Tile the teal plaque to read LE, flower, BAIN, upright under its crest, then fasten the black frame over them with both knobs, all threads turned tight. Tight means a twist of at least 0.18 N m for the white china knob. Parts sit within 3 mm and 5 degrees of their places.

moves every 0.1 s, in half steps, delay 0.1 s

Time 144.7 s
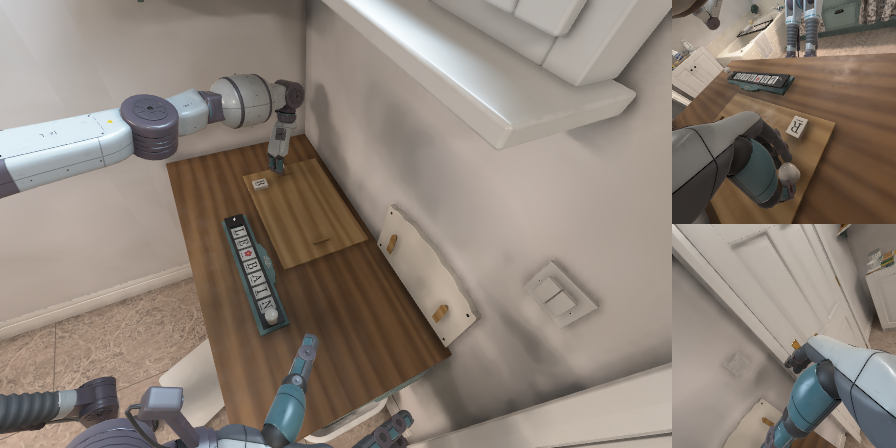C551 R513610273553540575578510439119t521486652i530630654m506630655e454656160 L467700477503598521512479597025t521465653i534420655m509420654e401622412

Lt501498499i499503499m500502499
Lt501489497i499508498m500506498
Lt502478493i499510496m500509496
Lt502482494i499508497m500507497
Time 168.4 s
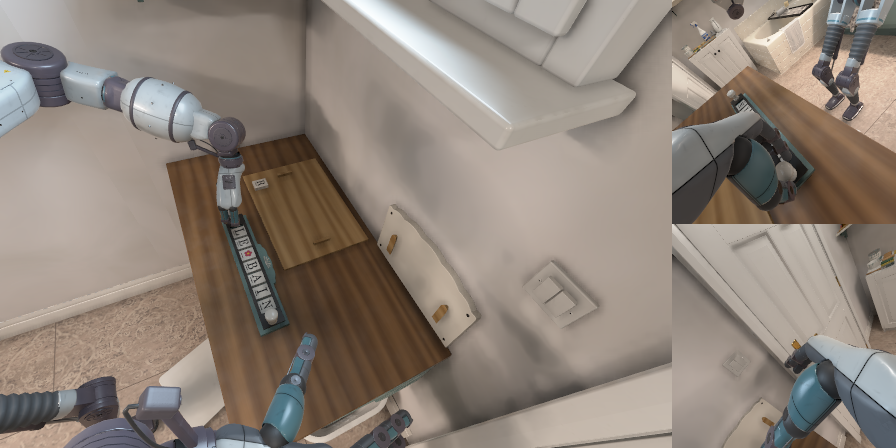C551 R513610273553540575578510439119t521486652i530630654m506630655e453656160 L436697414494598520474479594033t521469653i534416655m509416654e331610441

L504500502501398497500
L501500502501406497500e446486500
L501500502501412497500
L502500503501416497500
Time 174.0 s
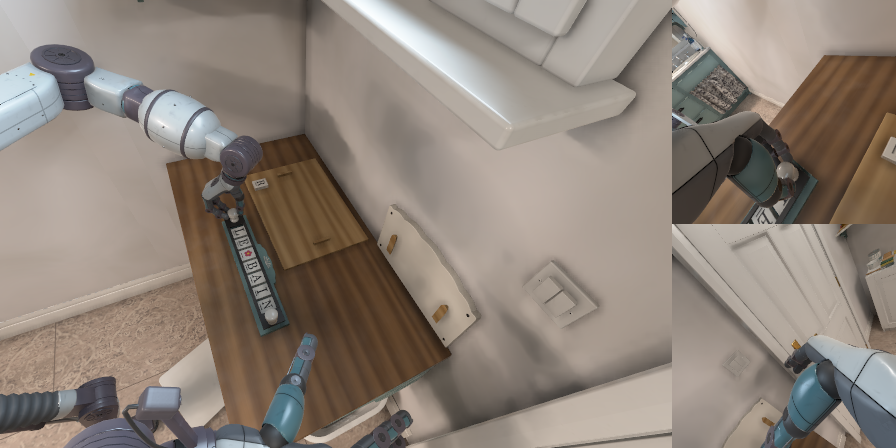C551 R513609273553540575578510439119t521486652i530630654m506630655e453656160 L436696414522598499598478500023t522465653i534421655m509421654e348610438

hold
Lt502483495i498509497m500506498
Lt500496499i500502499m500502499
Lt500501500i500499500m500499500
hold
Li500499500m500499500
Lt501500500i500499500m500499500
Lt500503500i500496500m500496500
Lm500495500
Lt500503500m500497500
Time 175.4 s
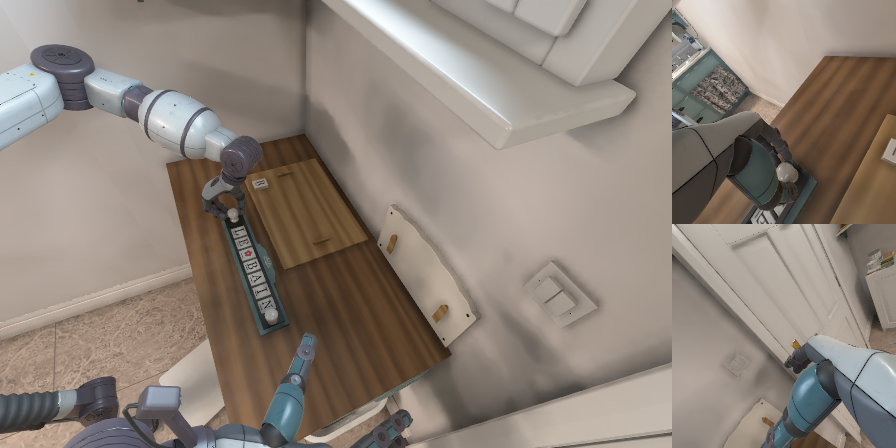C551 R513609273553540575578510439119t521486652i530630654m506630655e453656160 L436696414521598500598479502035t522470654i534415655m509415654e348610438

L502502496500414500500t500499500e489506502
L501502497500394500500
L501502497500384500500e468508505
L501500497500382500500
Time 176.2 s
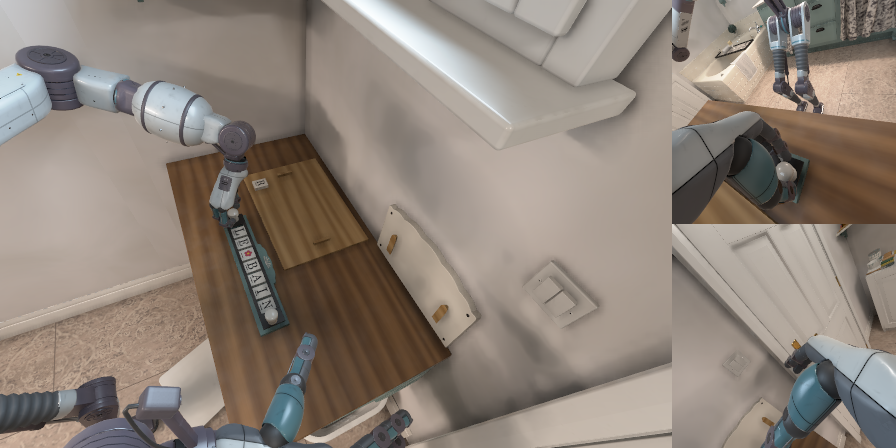C551 R513610273553540575578510439119t521486652i530630654m506630655e453656160 L436697414504598521519478596033t521469654i534415655m509415654e337612440

L504500502501388497500e428490504
L504500502500392496500
L501500502500400496500
L501500502501408497500e449486500
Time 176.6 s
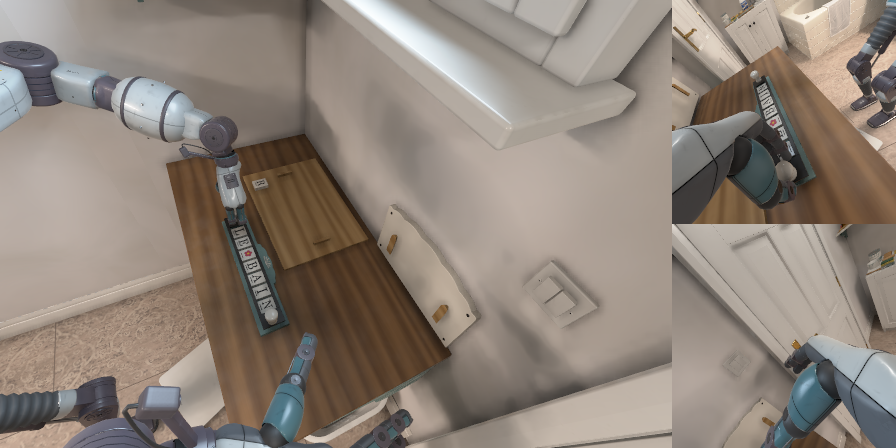C551 R513609273553540575578510439119t521486652i530630654m506630655e453656160 L437697414487598518446478581033t521469654i534415655m509415654e324610441

L501500502501414497500
L504500502501416497500
L501498502501418497500
L499498503502420499500
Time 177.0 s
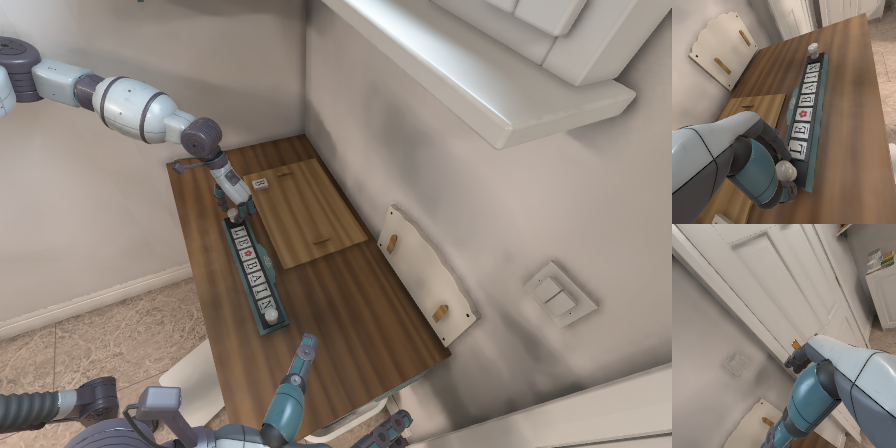C551 R513609273553540575578510439119t521486652i530630654m506630655e454656160 L437697414480598507409479534033t521469654i534415655m509415654e316609441

L499500503502418499500
L499502503502418499500
L499500503502414499500
L499498503503410501500
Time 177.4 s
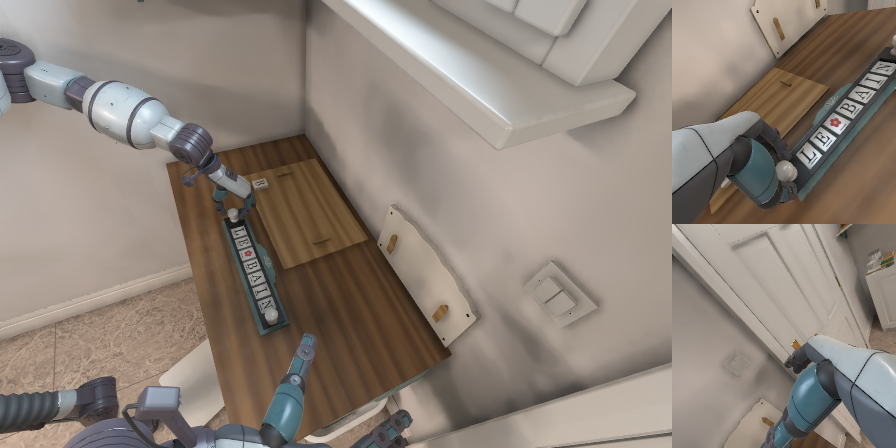C551 R513609273553540575578510439119t521486652i530630654m506630655e454656160 L436697414479598494404479480033t521469654i534415655m509415654e314609440

L499500503503406501500
L498500504503400501500e545506501
L497500502503394501500
L497500502504388502500
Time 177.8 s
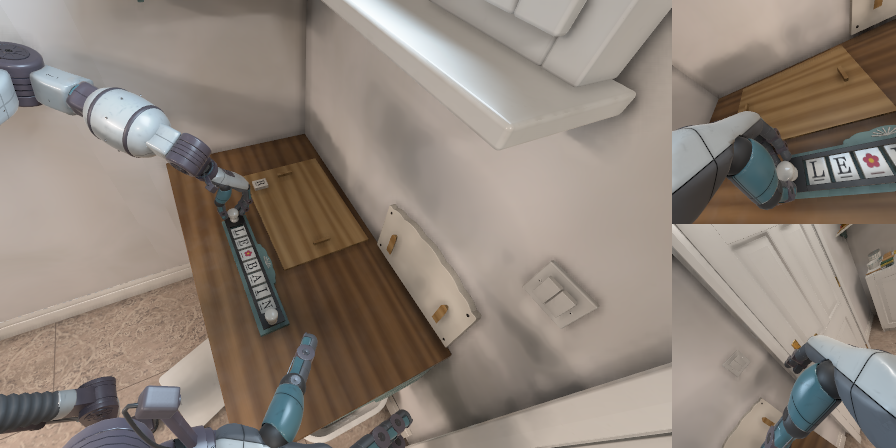C551 R513609273553540575578510439119t521486652i530630654m506630655e453656160 L436697414489598481444478420033t521469654i534415655m509415654e321611441

L497502499504384502500e578518497
L497500499504384502500
L497498499502388503500t500497500i500503500m500501501
L496500498502404503500t500499500i500506500m500505501e559520493
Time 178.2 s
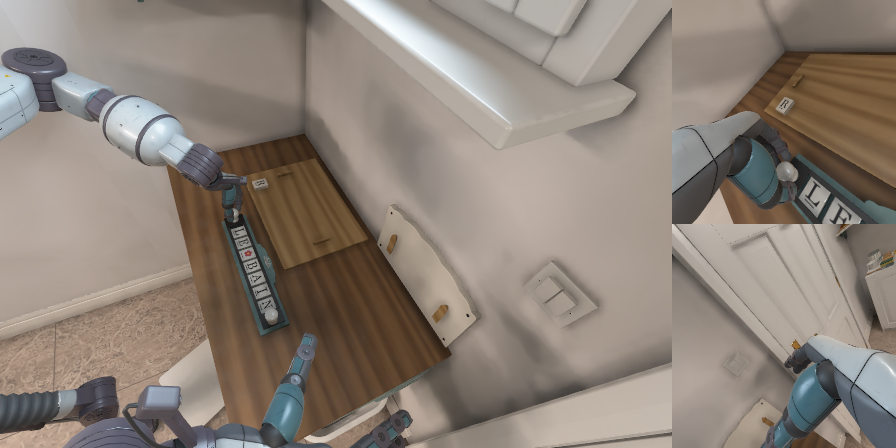C551 R513610273553540575578510439119t521486652i530630654m506630655e454656160 L436697415504598478509478403033t521469654i534415655m509415654e331614440

L496500498502426503500i500506500m500505500
L499500498502458503500i500506500m500506500
L499500498499488503500t500497499i500502499m500501499
L502500499499524503500t501488497i499505498m500505498
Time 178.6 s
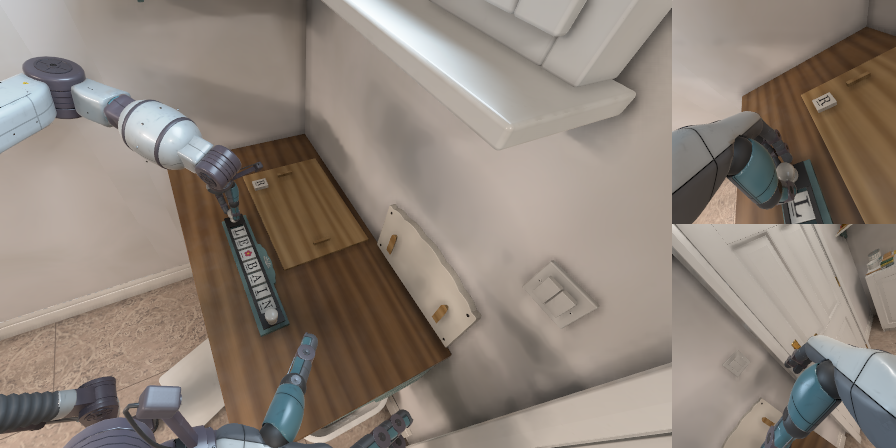C551 R513610273553540575578510439119t521486652i530630654m506630655e454656160 L436697414513598483557479421028t521469654i534421655m509420655e339618439

L502500499498556501500t502478494i498509497m499509496e477486505
L503500501500588500500t503473492i498513496m499512495
L503500501499610498500e437476508
L502500499499620498500t502475493i498514496
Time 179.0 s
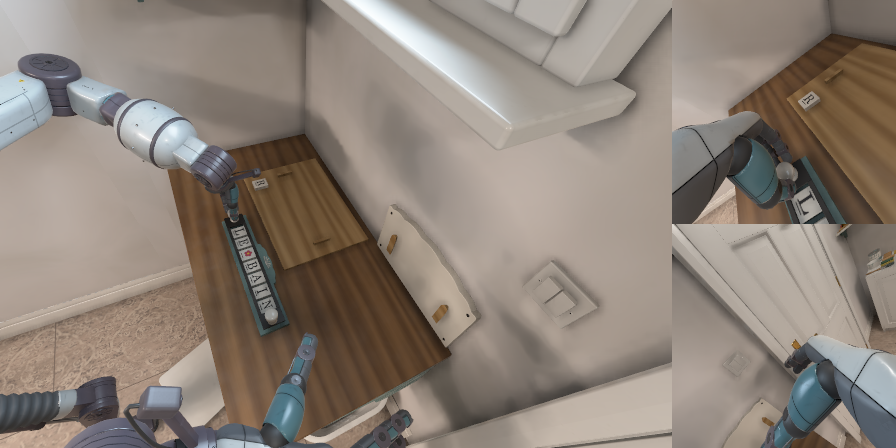C551 R513610273553540575578510439119t521486652i530630654m506630655e454656160 L437697414506598480529479407024t522466653i534421655m508421654e336616440

L502500499497620499500
L502500499497616499500e427482502
L501500497499612498500
L501500497499606498500
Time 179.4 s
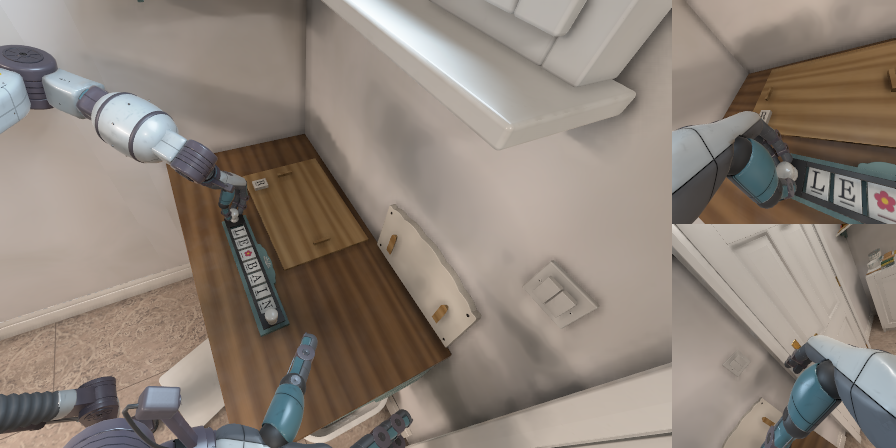C551 R513609273553540575578510439119t521486652i530630654m506630655e453656160 L437697414489598482452479415024t522465653i534421655m508421654e322612441

L499500498497598499500
L499502498496594498500e473490498
L498502497496588498500
L498500497497586499500t500476492
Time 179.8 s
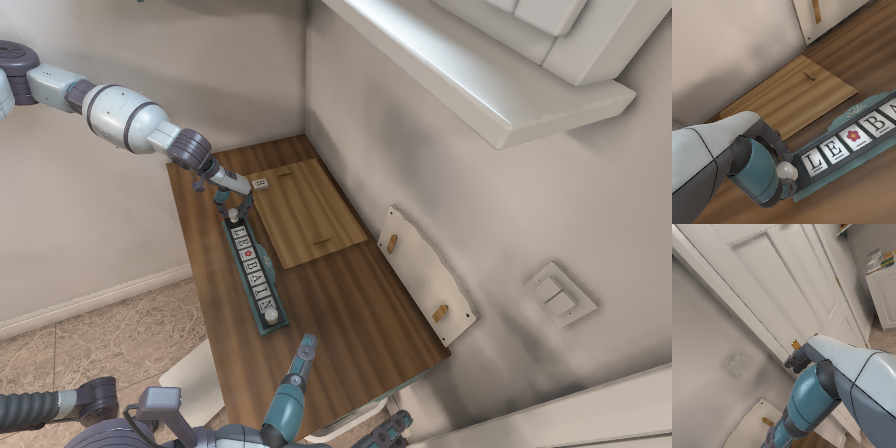C551 R513609273553540575578510439119t521486652i530630654m506630655e453656160 L437697414480598493408479466024t522465653i534421655m508421654e315610440

L498502497497584499500
L496502498497584499500
L496500498498582501500e520496502
L496500498498582501500
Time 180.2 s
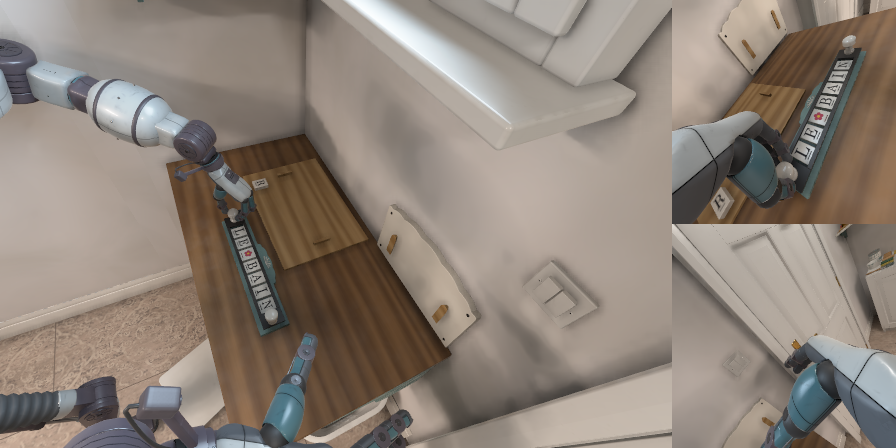C551 R513610273553540575578510439119t521486652i530630654m506630655e453656160 L437697414480598505405480522024t521465653i534421655m508420654e314610440

L496500498498586501500
L496500498498590501500
L496500500498594501500e549506501
L496500500501602502500
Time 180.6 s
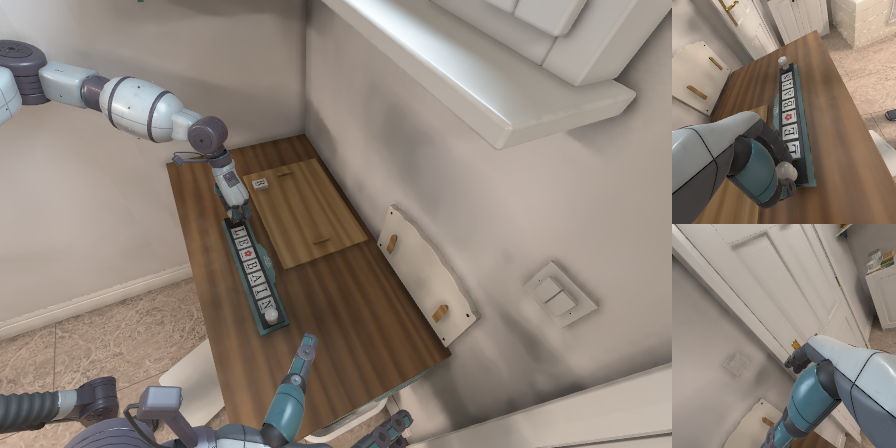C551 R513609273553540575578510439119t521486652i530630654m506630655e454656160 L437697414487598515433480572024t521465653i534421655m508420654e320611441

L496500500501610502500
L496500500501616502500e572504496
L496500500499620503500
L496500500501624502500t501479494i498513496m500511496
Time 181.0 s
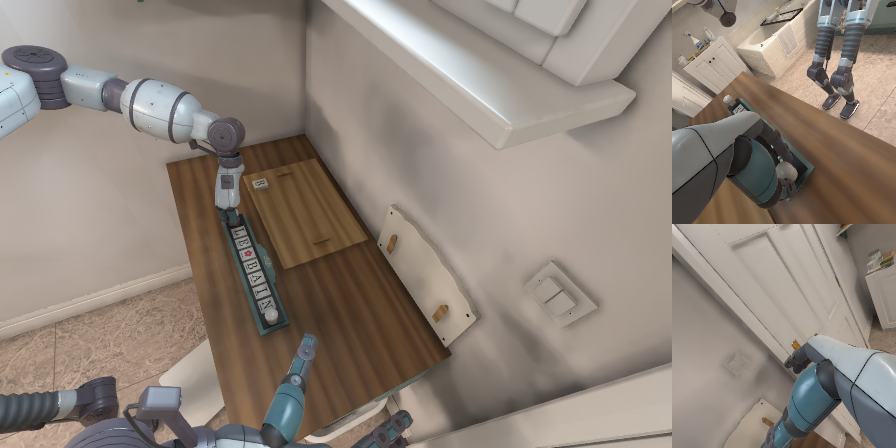C551 R513610273553540575578510439119t521486652i530630654m506630655e454656160 L436697414501598520499480598024t521465653i534421655m508420654e332612440

L495500503501620502500t501478493m500512495e565500491
L497500502501602502500t500476492i498514495
L497498502502578503500t498476492m500511496
L497500502502546503500t496476492i498515495
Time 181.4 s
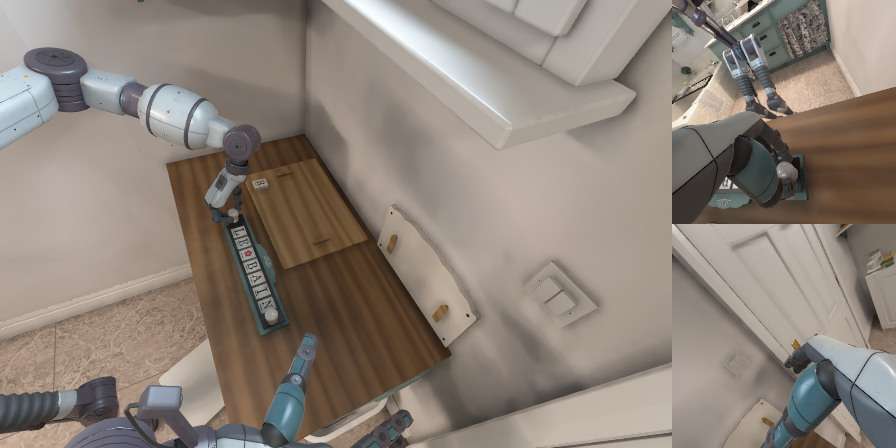C551 R513610273553540575578510439119t521486652i530630654m506630655e454656160 L437697414516598513570479568023t525465653i534421655m508422654e344612439

hold
Lt493476492m501509496
hold
L497500502502502499500
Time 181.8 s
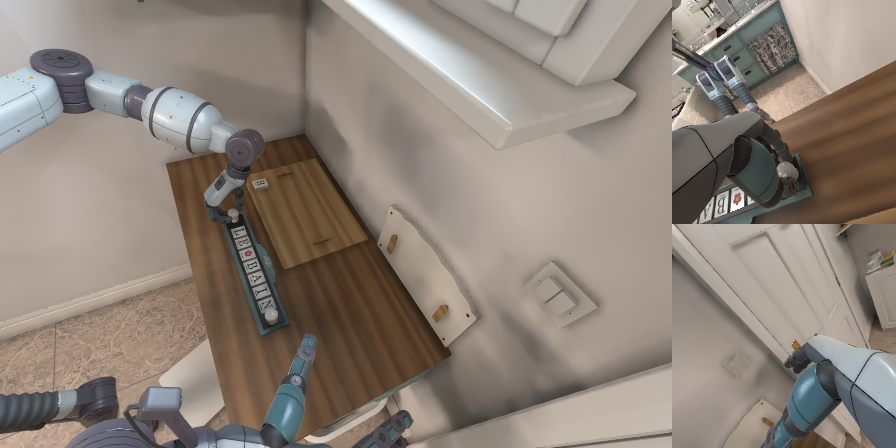C551 R513610273553540575578510439119t521486652i530630654m506630655e453656160 L436697414517598511582480553023t526465653i534421655m508423654e346612439

Lt491476492
hold
Lt495488497i499507498m500505498
Lt501500500i500500501m500501500
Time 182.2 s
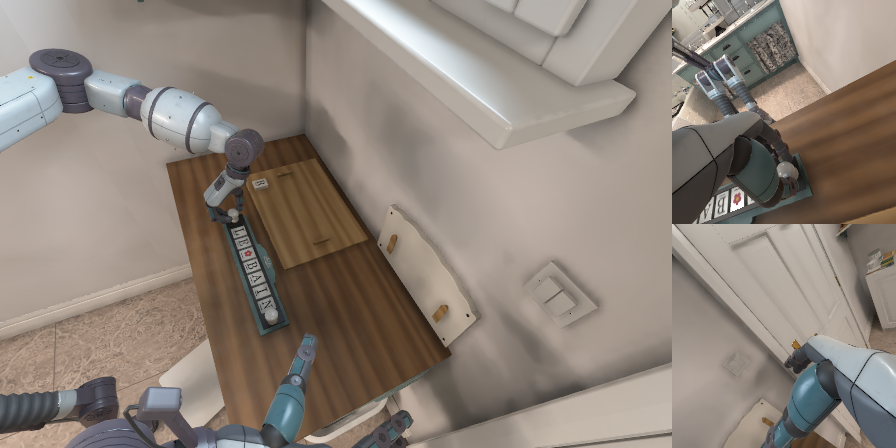C551 R513610273553540575578510439119t521486652i530630654m506630655e453656160 L436697414518598511582479553025t527466653i534420655m508422654e346612439

Li500499500m500499500
L499500503t500500499
L499500503t499500499i500499499m500499499
Lt499500500i500499500m500499500
Lt499504500i500495500m500495500
Lt497509500i500492500m501488500
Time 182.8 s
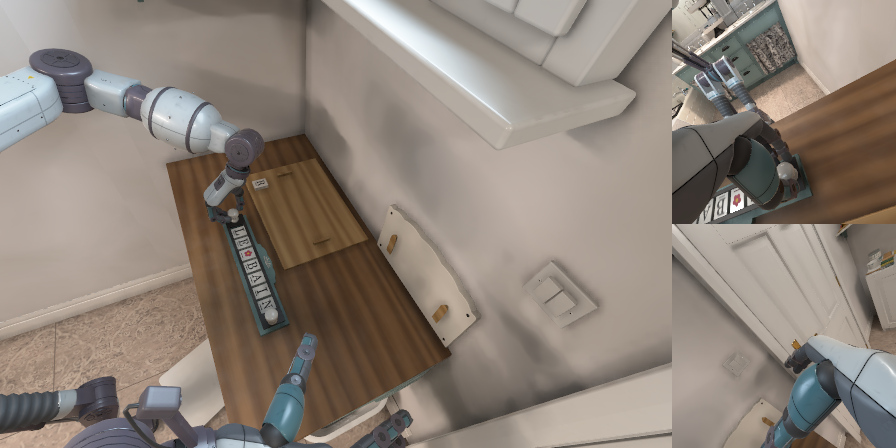C551 R513610273553540575578510439119t521486652i530630654m506630655e453656160 L436697414518598511583479552029t527468653i534418655m508420654e346612439

Lt496507500m501488500
Lt496503500m501494500
Lt498499500m501500500
Lt499499500m500502500
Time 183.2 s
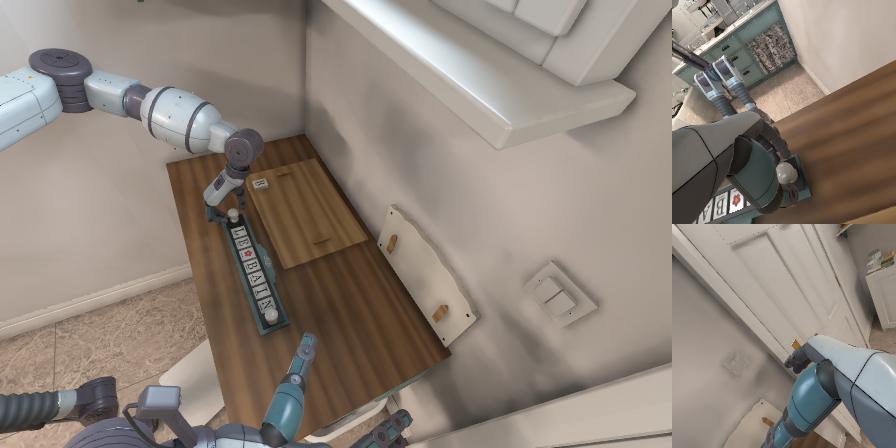C551 R513609273553540575578510439119t521486652i530630654m506630655e453656160 L436697414518598511582479553044t522474653i534411655m509409654e346612439

hold
L500498500t499500500
L500494500t499504500i500496500m500496500
L500486500t499507500i500492500m500493500
L500476500t500510500i500490500m500490500
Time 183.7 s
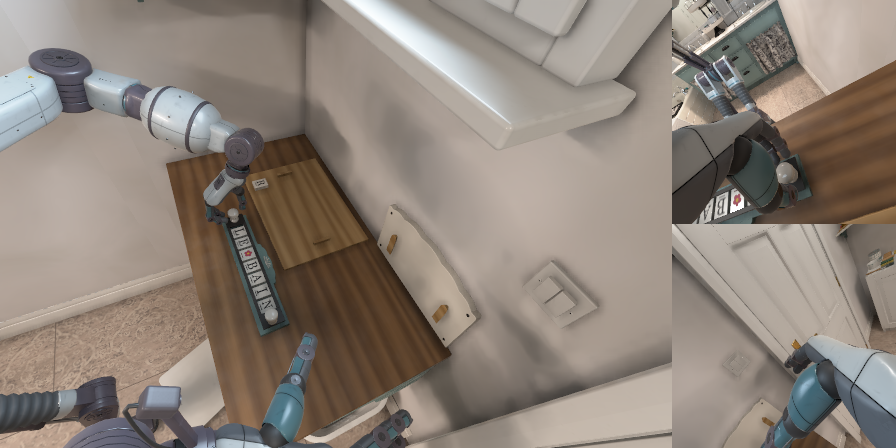C551 R513609273553540575578510439119t521486652i530630654m506630655e453656160 L436696414518598511582479553048t521476653i534408655m509408654e346612439

L500468500t500511500i500489500m500490500
L501454497501496502500t500511500i500489500m500489500e497478502
L503440493502490503500t500511500i500489500m500489500e501470502
L508430481508474509500t500511500i500490500m500489500
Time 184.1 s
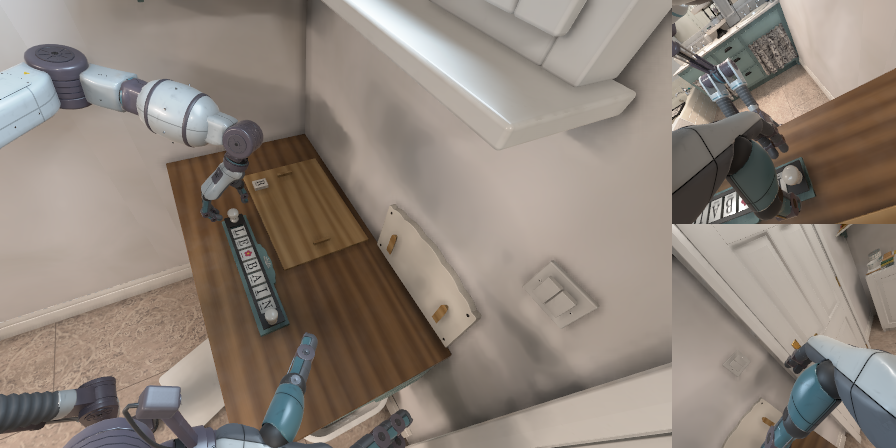C551 R513609273553540575578510439119t521486652i530630654m506630655e453656160 L436688414517598512582479554075t521489653i534394655m509394654e345610439

L511434463513450518500t500511500i500490500m500489500
L515444451515432526500t500511500i500490500m500489500
L519456451513426529500t500511500i499492500m500489500e549486489
L518466452510426532500t500511499i499493500m500490500e547488488
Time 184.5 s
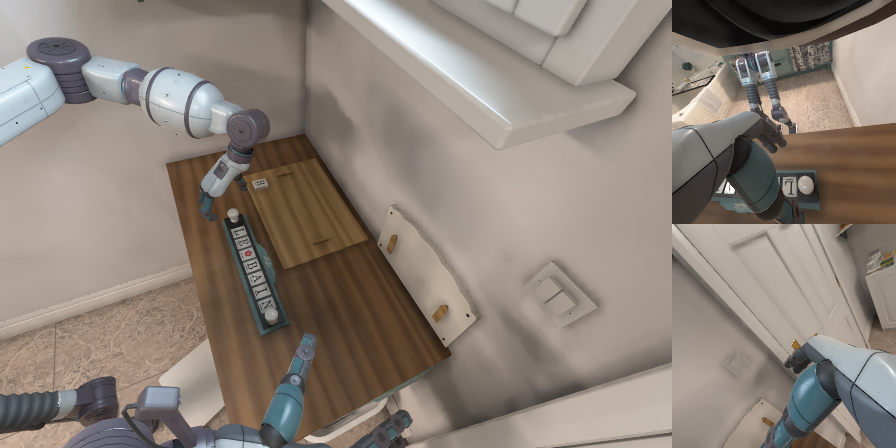C551 R513609273553540575578510439119t521486652i530630654m506630655e454656160 L437676407498597523560482578103t521504653i534380655m509380655e350605438

L517468455506426534500t501508499i500494500m500492500e542492489
L515468456502426534500e530496491
L516470457497426534500i500496499e517500494
L515470458494424532500e500502500
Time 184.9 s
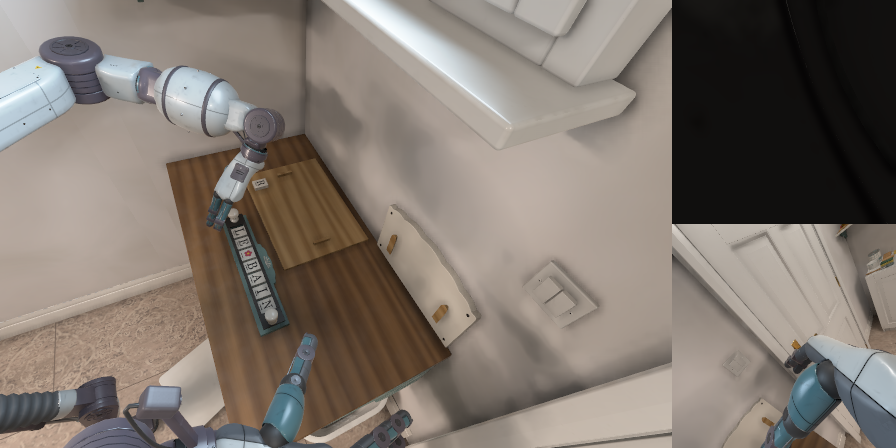C551 R513610273553540575578510439119t521486652i530630654m506630655e454656160 L439669397465592517517488598119t522513652i534373654m509370655e359603436

L513472459491424531500e490504503
L510474462486426532500e470506509
L511472463483426529500e458508511
L507472465478426525500e439512516
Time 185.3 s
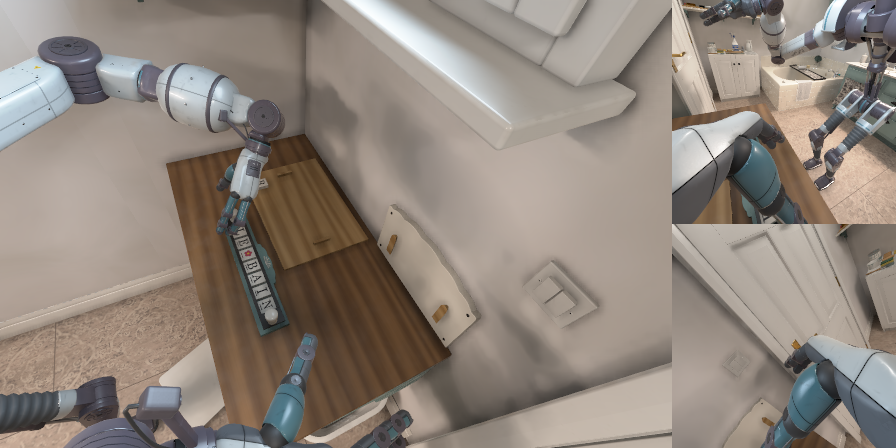C551 R513609273553540575578510439119t521486652i530630654m506630655e453656160 L441662387444582487468493595119t522514652i533370654m509370655e358604436

L504472465474428523500e424512518
L502476468475436517500e423510516
L501482474479448512500
L500488484485466507500
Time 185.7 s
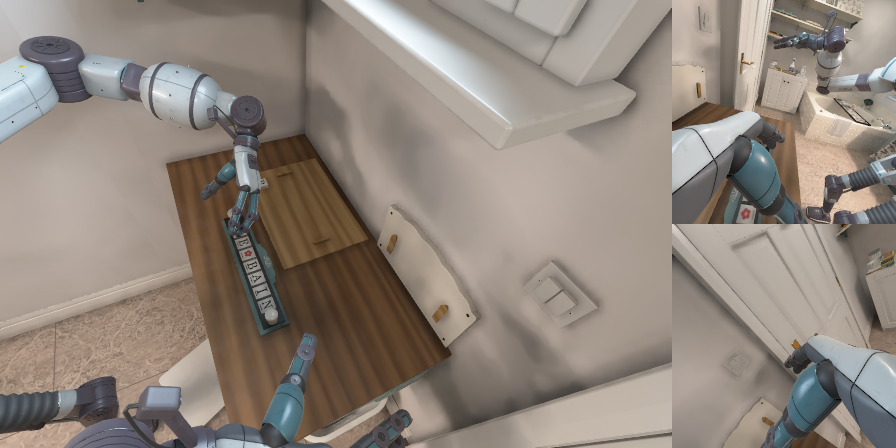C551 R513609273553540575578510439119t521486652i530630654m506630655e453656160 L442655379447568449430499572119t522514652i533370654m509370655e346605439

hold
L502500499
L503502501500498500500
L500502500
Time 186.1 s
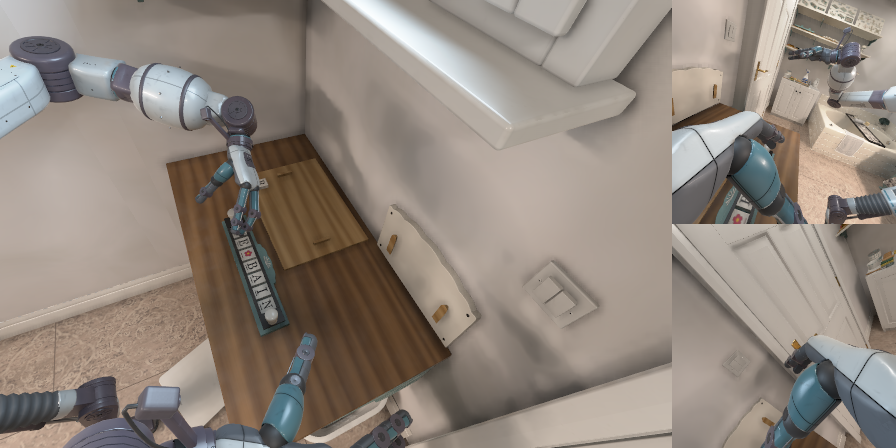C551 R513609273553540575578510439119t521486652i530630654m506630655e453656160 L443654377451564441423501564119t522514652i533370654m509370655e340606440

hold
hold
hold
hold
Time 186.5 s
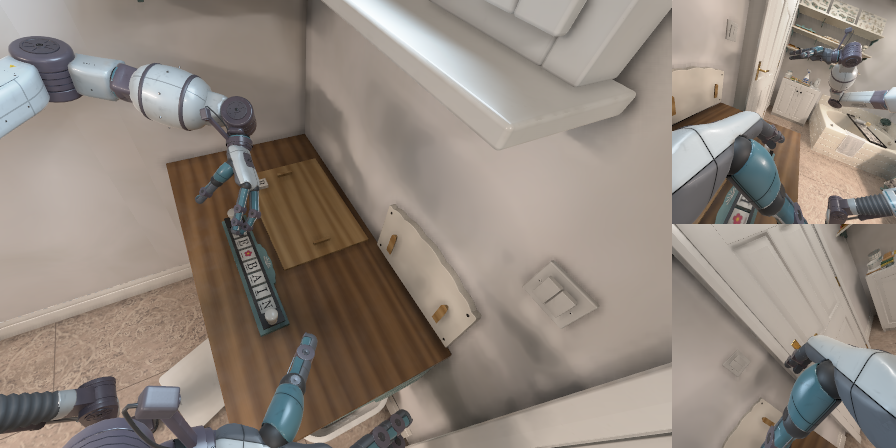C551 R513609273553540575578510439119t521486652i530630654m506630655e453656160 L443654377452564440423500563119t522514652i533370654m509370655e339606440

hold
hold
hold
hold
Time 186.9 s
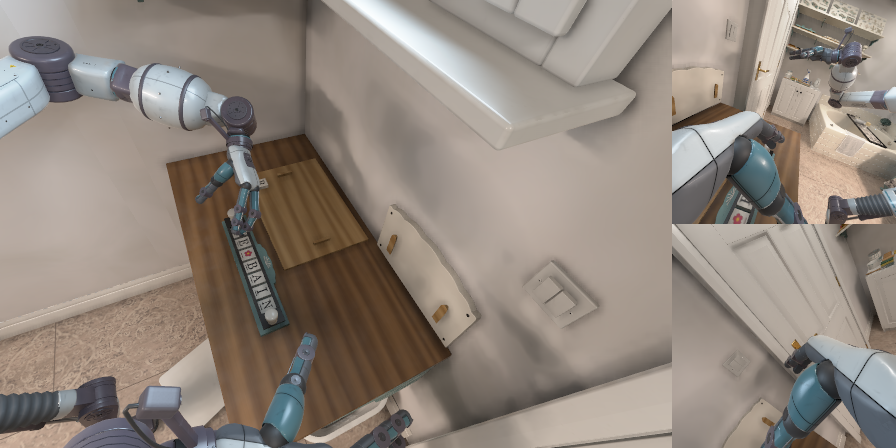C551 R513609273553540575578510439119t521486652i530630654m506630655e453656160 L443655377452564440423500563119t522514652i533370654m509370655e339606440

hold
hold
hold
hold
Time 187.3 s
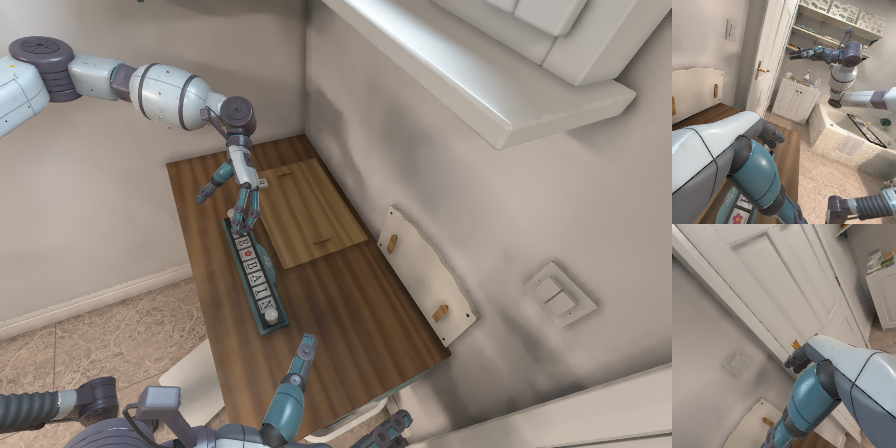C551 R513609273553540575578510439119t521486652i530630654m506630655e453656160 L443655377452564440423500563119t522514652i533370654m509370655e339606440

done
